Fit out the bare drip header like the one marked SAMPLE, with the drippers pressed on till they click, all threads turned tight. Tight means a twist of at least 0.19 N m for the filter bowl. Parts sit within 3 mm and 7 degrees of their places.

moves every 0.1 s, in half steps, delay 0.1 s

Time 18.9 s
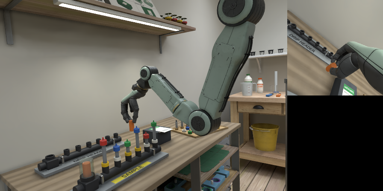C506 R477560511501600500423500564017t520536648i531572650m508571650r486551567e555553447

R408498445
R410498443
R410498443
R410498445
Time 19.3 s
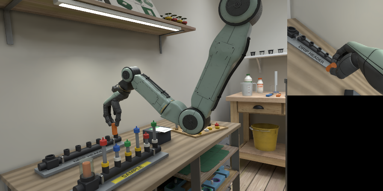C506 R456560498501600500423500564017t520536648i531572650m508571650r486551567e544550445

R410498445
R410498443
R410498443
R412498445
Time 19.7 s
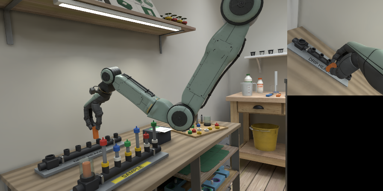C506 R436560486501600500423500564017t520536648i531572650m508571650r486551567e533545442

R410498445
R410498445
R410498445
R410500445
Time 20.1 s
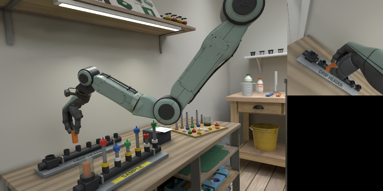C506 R415560473501600500423501564017t520536648i531572650m508571650r486551567e519538438

R412506445
R417514448
R440528465
R466540480
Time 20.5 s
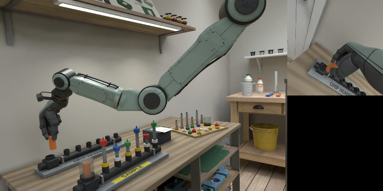C506 R396562461501600500423501564017t520536648i531572650m508571650r486551567e506526433

R489528495
hold
hold
hold
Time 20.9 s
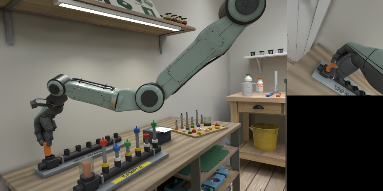C506 R394567460500600500423500564017t520536648i531572650m508571650r486551567e504524432

R503498508498500500500
R506496515496500502500
R505496513
R504498504498500500500
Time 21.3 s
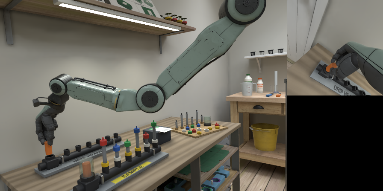C506 R395566461500600499423501564017t520536648i531572650m508571650r486551567e504525433

hold
hold
R498504500
R498510500
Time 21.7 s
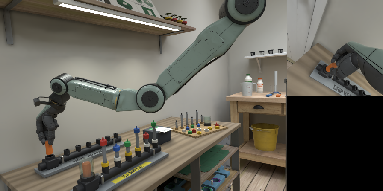C506 R395566461500600498423501564017t520536648i531572650m508571650r486551567e504525434

R500514500
R500518500t502515496i498492498m500494498r500501500
R500518500
R500516500
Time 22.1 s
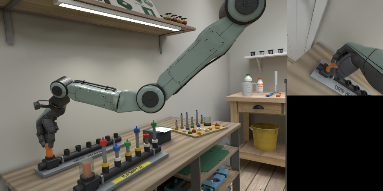C506 R394569461500600498423501564017t520536648i531572650m508571650r486551567e505525433

R502520500
R502522500
R500518500
hold
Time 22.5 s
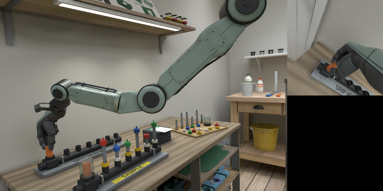C506 R394571461499600498423501564017t520535648i530571650m508571650r486552567e505525433

hold
R500508500t501508499i499496499m500497499
R500504500t500501500i500500501m500499500
R500504500t500499500i500501500m500501500
hold
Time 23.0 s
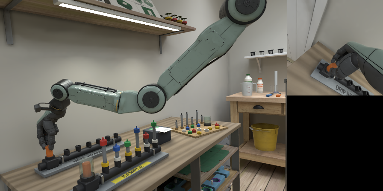C506 R394571462499600498423501564018t520534649i530572651m508571650r486552567e505525433

Rt500500499i500501499m500501499
R502498500t500499500i500501500m500502500
R509478505t500495500i500505500m500506500r500500501
R522460515t500492500i500513499m500514500r500498505
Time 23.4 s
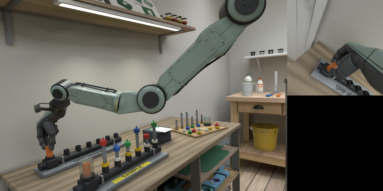C506 R395571462500600498423501564021t520533648i531574650m508573649r486552567e505526433

R550462534t500490500i500516499m500514500r501497508
R577476549t500489500i500513500m500512500r501497508
R586488558t500489500i500509500m500510500r500499506
R588496559t500493500r500500504
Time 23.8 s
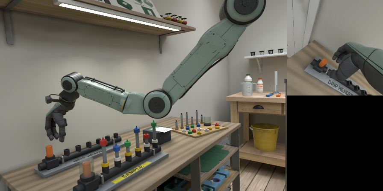C506 R405564468499600498423500564048t520522648i531590650m508588650r487549575e512532436

R588500559500500498500t500498500i500502500r500500503
R590500559t500501500
R590500559t500502500
R590500561
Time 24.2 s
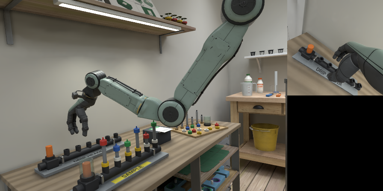C506 R424563481499600498423500564059t520516648i531594650m508595649r487548579e525541441

R590500559
R590500559
R588500559
R588498559
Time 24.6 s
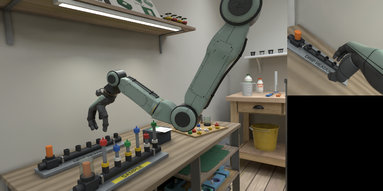C506 R444563494499600498423500564058t520518648i531594650m508595649r487548580e538547444

R588500559
R588500559
R588498559
R588498557
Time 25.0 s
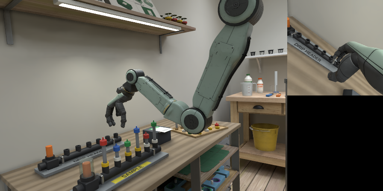C506 R464563508499600498423500564058t520518648i531594650m508595649r487548580e548551447

R588498559
R588498559502500498500
R588500557
R586500556
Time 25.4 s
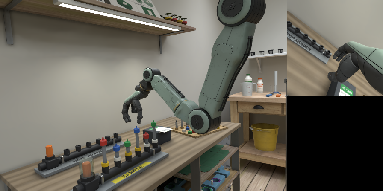C506 R484562521499600499423500564058t520518648i531594650m508595649r487548580e556552450

R586498558
R588498559
R588498559
R588498559
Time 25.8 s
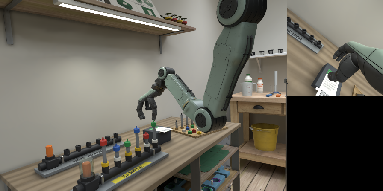C506 R504562534499600499423500564058t520518648i531594650m508595649r487548580e563552455

R588498559
R588500557
R588498557
R588498559
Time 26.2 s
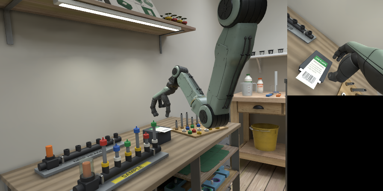C506 R523562547499600499423500564058t520518648i531594650m508595649r487548580e569550461

R588498559
R588498557
R588498557
R588498559
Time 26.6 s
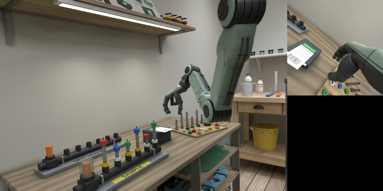C506 R543562560499600499423500564058t520518648i531594650m508595649r487548580e576547470

R586498558
R588498559
R588498557
R588498557
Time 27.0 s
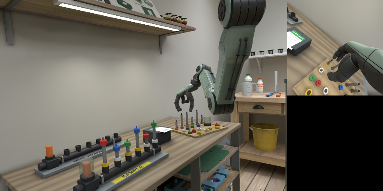C506 R563561573499600499423500564058t520518648i531594650m508595649r487548580e584540481

R588496557
R588498557
R588500559
R586502556
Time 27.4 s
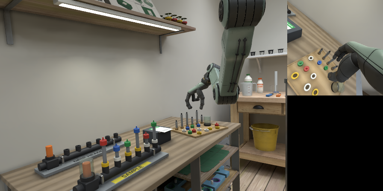C506 R583561586499600499423500564058t520518648i531594650m508595649r487548580e594530491

R575514549
R564528542
R545542531
R524552517
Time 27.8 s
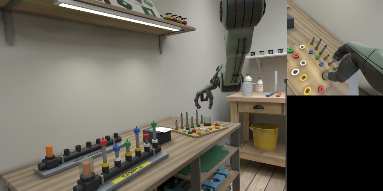C506 R600564597499600498423500564058t520518648i531594650m508595649r487548580e603517501

R505546505504500498500
R498522500
hold
hold
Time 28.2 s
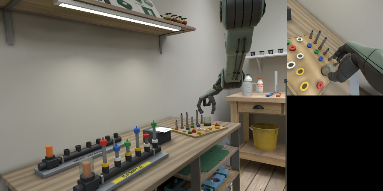C506 R603573599500600500423500564058t520518648i531594650m508595649r487548580e605515502

hold
R500520500
R500538500500502498500
R500540498
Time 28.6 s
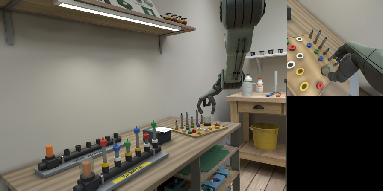C506 R603575599500600500423500564058t520518648i531594650m508595649r487548580e604515502

R500530498500500500500
R500516500
hold
hold
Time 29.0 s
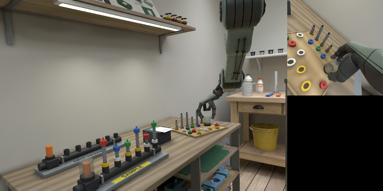C506 R603581599500600500423500564058t520518648i531594650m508595649r487548580e604515502

hold
Rt500502500i500499500m500499500
R500502500t500505500i500495500m500496500
hold
Rt500504500i500496500m500496500
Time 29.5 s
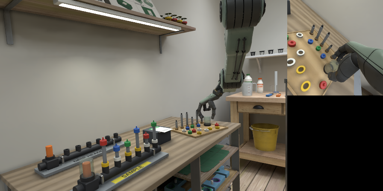C506 R603582599500600500423500564055t520520648i531593650m508593649r487548580e604515502

Rt500503500i500496500m500496500
Rt500503500i500496500m500496500
Rt500503500i500496500m500496500
R500494498t500503500i500496500m500496500
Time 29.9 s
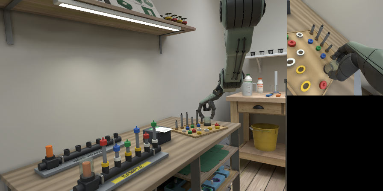C506 R603582599500600500423500564044t520524648i531587650m508588649r487548580e604515502

R500472498t500503500i500496500m501496500
R498444498t500499500i500501500m501496500
R487418494500498500500t500504500i500499500m500499500
R468408484500496500500t500512498i499495499m499497499r500501497
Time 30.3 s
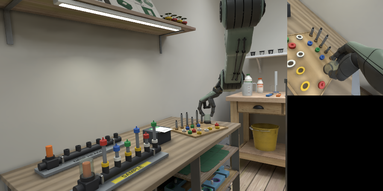C506 R603575599500600500423500564041t520525649i531584650m508584650r487548580e604516501

R441426471500490500500t501520496i499491498m499493497r500500496
R418450460498486500500m500492497
R407474453498486500500t502519496i499490498m500490497r500500497
R401488450498486502500i499490498r500500497
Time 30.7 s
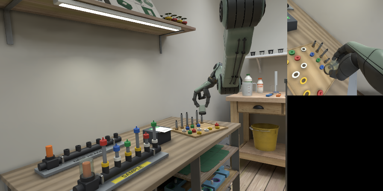C506 R591559593501600501419500559038t520527648i531584650m508584649r487548576e598522498

R399494450498484502500r500500497
R399494450498484502500r500501497
R401496450498484502500r500501497
R401496452498484500500
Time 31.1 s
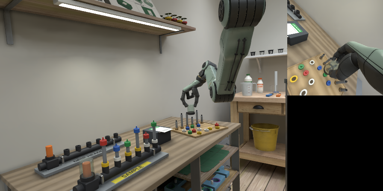C506 R569557582501600501413500550038t520527649i531583650m508584649r487549572e588531492

R401494452498484500500r500501497
R401494450500484502500
R401494450500484502500
R403494450498486502500r500502499
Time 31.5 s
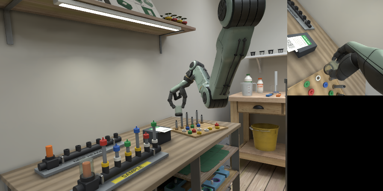C506 R547556571501600501408500539038t520527649i531583650m508584649r487550569e578536487

R403494452498484502500
R403494452500484500500
R401494450500484500500
R401494450498486502500
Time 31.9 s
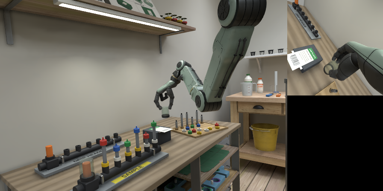C506 R526554560501600501404501528038t520527649i531583650m508584649r487552568e569538483

R403492452498486502500
R403492452500484502500
R403492452500484502500
R403492450500486502500
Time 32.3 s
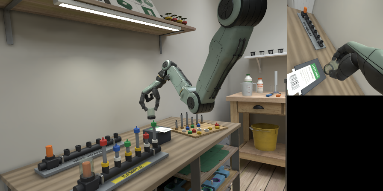C506 R504553549501600500401501516038t520527649i531583650m508584649r487552568e559538480

R403494450500486500500
R403494450500484500500
R403494452500484502500
R403492452500486502500
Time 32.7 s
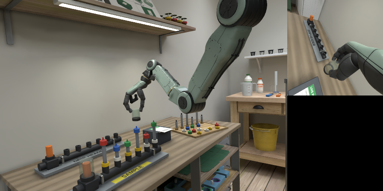C506 R482551538501600500400501504038t520527649i531583650m508584649r487552568e548537477

R406494447500486502500
R408496441500484502500
R413494437500484502500
R417496434500486502500
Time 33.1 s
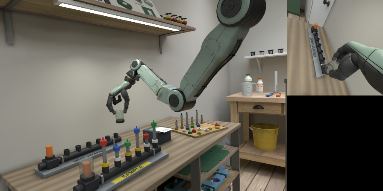C506 R460550526501600500400501492038t520527649i531583650m508584649r487552568e537533475

R420498428500486502500
R422498424500484502500
R425500421500484500500
R425500421500486500500
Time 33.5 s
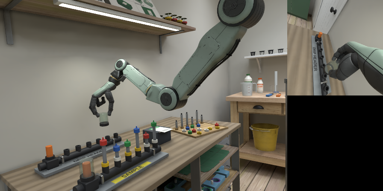C506 R442550510501600500402501481038t520527649i531583650m508584649r487552568e527530469

R425498421500486502500
R427498421500484502500
R424498423500484502500
R424500423500486502500
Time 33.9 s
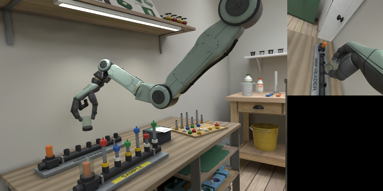C506 R425550492501600500405501469038t520527649i531583650m508584649r487552568e517526463

R425500421500486502500
R427500421500486502500
R427500421500484502500
R428502425500486502500
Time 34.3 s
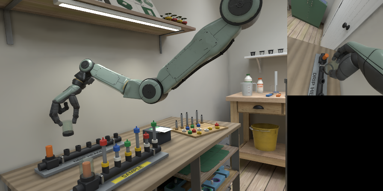C506 R408550475501600500409501459038t520527649i531583650m508584649r487552568e507519457

R442512441500490502500
R462522459500492502500
R482516482
hold
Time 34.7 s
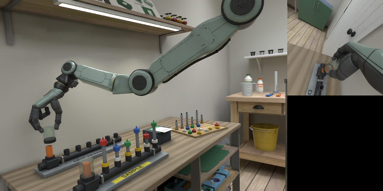C506 R395553461501600500413501450038t520527649i531583650m508584649r487552568e498511451

hold
hold
R500506502498500500500
R498514504494500497500
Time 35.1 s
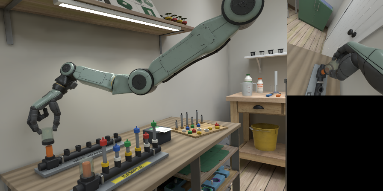C506 R395553461500600500413500450038t520527649i531583650m508584649r487552568e498511451

R498522504
R500530502
R502542500
R500542500
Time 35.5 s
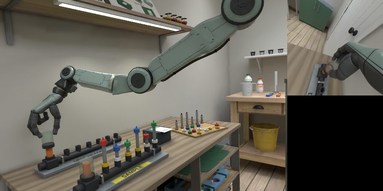C506 R394559461502600498413500450038t520527649i531583650m508584649r487552568e498509452

R500534500
R500524500
R500516500
R502512500
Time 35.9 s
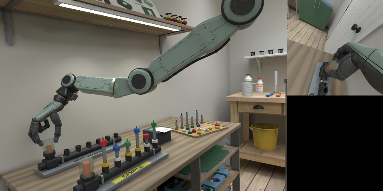C506 R394566461501600498413500450038t520527649i531583650m508584649r487552568e498510452

R500506500
hold
hold
R500502500500522500500
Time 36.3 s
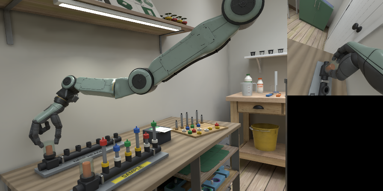C506 R395568461501600498413500450038t520527649i531583650m508583649r487552568e498510452

R500502500500544500500
R500502500500550500500
R500502500500552500500
R500502500500558500500
